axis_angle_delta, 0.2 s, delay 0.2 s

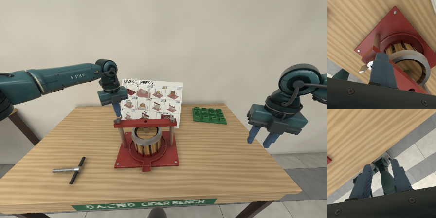R 366 -324 249, 0 -1 -100, -45 -89 1, 34. L 575 190 223, -2 -1 -100, 52 -86 0, 0. Base. Head -2 34. Camera 118 -4 553, 83 -3 -56, -4 -100 0

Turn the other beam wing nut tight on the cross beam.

right position: 0.0 0.0 0.0
left position: -2.7 -2.7 -0.1; rotation: 0.03 -0.01 1.00 8.9
base: 0.0 0.0 0.0
head: -0.1 0.0
